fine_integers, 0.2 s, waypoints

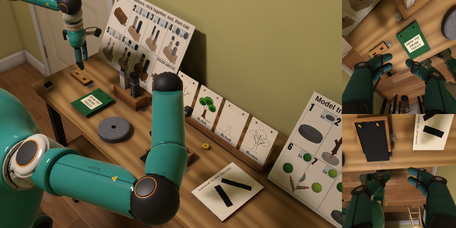R 388 -335 159, 0 -1 -100, -1 -100 1, 37, tips 0 -28 145, 12 27 146, -12 27 146. L 463 183 163, 6 6 -100, -60 -80 -9, 28, tips 0 23 145, 12 -22 146, -12 -22 146. Base. Camera -109 -860 980, 51 53 -68, 72 -69 1
38824,-33489,15851,31365,-155,-75,3722,0,-2770,14525,1151,2653,14610,-1152,2671,14645,46269,18295,16269,-29031,9728,-533,2804,0,2307,14540,1151,-2216,14637,-1152,-2198,14609,0,0,0

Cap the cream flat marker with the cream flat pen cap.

38809,-33496,15853,31354,-155,-73,3683,0,-2694,14516,1152,2618,14607,-1151,2677,14640,43684,22275,14568,-29992,6389,-336,2871,0,2342,14549,1152,-2274,14623,-1152,-2166,14590,5,-4,1
